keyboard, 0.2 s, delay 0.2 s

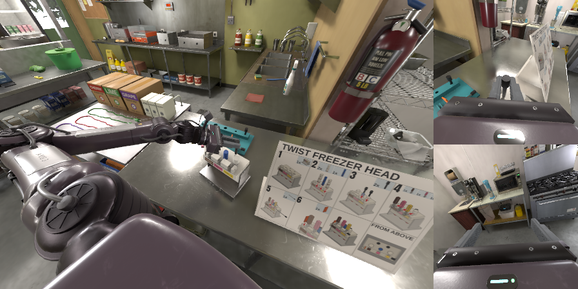R 538 161 -462, 95 26 -17, -23 24 -94, 110. L 77 395 417, 93 35 10, 9 2 -100, 17. Base. Head 40 44. Camera 612, 0 69 72, 100 0 0

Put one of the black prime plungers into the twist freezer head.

L> f7 w3 x17
